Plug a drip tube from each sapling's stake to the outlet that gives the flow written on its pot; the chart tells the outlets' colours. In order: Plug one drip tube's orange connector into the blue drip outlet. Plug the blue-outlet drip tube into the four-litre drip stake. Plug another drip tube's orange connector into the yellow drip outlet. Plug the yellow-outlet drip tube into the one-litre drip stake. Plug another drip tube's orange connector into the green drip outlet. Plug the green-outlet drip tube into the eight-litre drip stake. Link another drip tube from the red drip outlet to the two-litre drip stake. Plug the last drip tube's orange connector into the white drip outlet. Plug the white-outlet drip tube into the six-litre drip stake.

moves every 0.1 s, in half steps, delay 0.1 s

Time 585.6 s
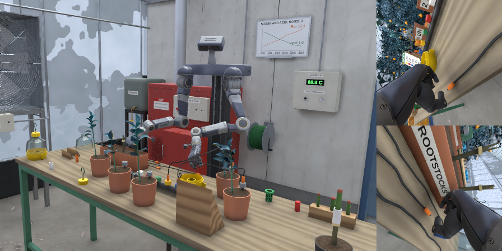C510 R397643782455584531443500418013t517527607i518567608m506543574r490540566l478539560e491595840 L520643695544584469557500582014t517473607i517432607m506457574r490460566l478461560e590583737

hold
R502518498 L500516502500502500500t500498500i500503500
R505536497500498500500t500504499i500496499m500500499r500500499l501500499 L500536502500504500500t500496498i501505498m500500499r500500499l501500499e495500497
R504542499t501502500i500498500m500501500r501500500l501500500 L502544502t500499500i500502500m500500501r500500501l501500500
R502540500t501506498i501495498m500500499r500500499l501500499 L502540500t500495498i501506498m500500499r500500499l500500499
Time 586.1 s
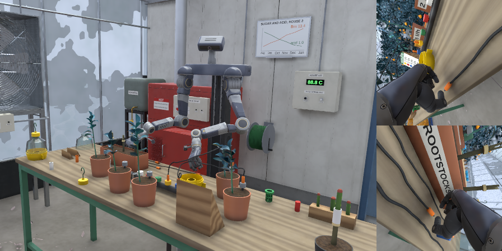C510 R397648781455584531443500418011t517529606i518565607m506543574r490540566l479539559e491595839 L520648694544584468559500581010t517471606i518435607m506457573r490460565l479461559e589583737

R500530500t500499500i500500501m500500501r500500501l500500501 L502530502t501488495i502512495m500500497r500500497l500499498
R502518502 L502516502t500499500i500502500m500499500r501500500l500499500
R502506502 L502506502t500505502i499495502m500500502r500500501l500500501
Rt500499501 L502504502i499494503m500500502
Lm500500501
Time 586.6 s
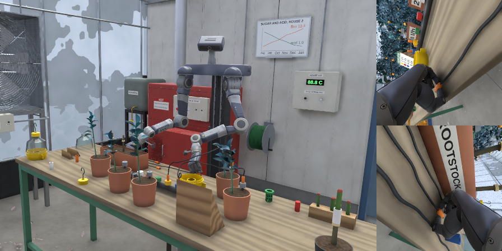C510 R397654781455584531443500418010t517529606i518564608m506543574r490540567l479539560e490595839 L520654695544584468559500581007t517469605i518438606m506457574r490460565l478461559e588584737

Ri499501500 Li499496502
Rt500504500i500496500 Lt500498501i500502502
Rt500505500 Lt500496501i500504501
Ri501495500
Ri501495500 Lt501496500i501505500
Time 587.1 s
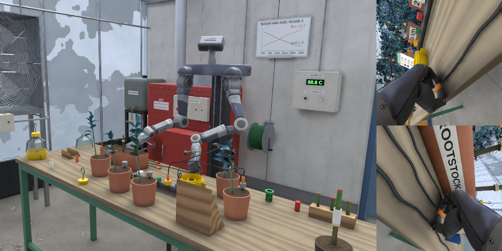C510 R397654781455584531443500418004t517533606i518561608m507543574r490540567l479539560e490595839 L520654694544584468559501581006t517468607i518438608m506457574r490460566l478461559e588584737

Li501505500
Rt501497500i499500500 Li501505500
Rt501506496i501493496m500500498r500500498l500500498 Lt501499498i501503498
Rt502515491i503486491m500500497r500500497l501500497 Lt501490494i502511494m500500498r500500498l501500498
Rt503521487i504481487m500500497 Lt502482488i503517488m500500497r500500497
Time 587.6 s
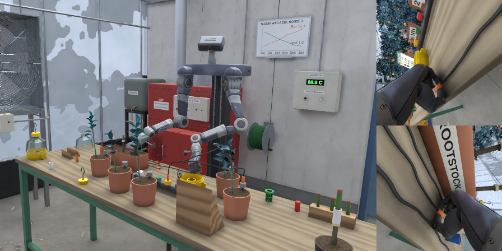C510 R397654781455584531443500418002t518534606i518559607m507543573r490540565l479539558e490595839 L520654694544584468558501581002t518466606i519441607m506457573r490460565l478461559e588584737

Rt502517490i503483489m500500497r500500497l501501497 Lt503480488i504519488m500500497l501499497
Rt502516491i503484490m500500497r500500497 Lt503479488i504520487m500500497r500500497
Rt501511495i502487493m500500497l500500498 Lm500500497r500500497l501499498
Rt502513493i502485491m500500497r500500497l500500498 Lm500500497l500500498
Rt502515491i502484489m500500497l500500498 Lm500500497r500500497l500500498
